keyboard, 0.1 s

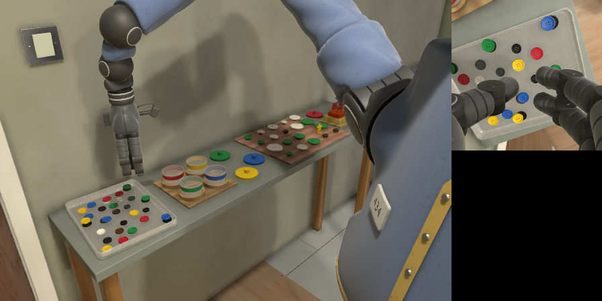R -257 448 839, 0 100 1, 26 1 -97, 16, tips 0 -20 176, 15 19 178, -15 19 178. Base. Camera 612, -1 44 90, 100 3 0

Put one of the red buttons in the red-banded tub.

> d3 f14 s4 q4
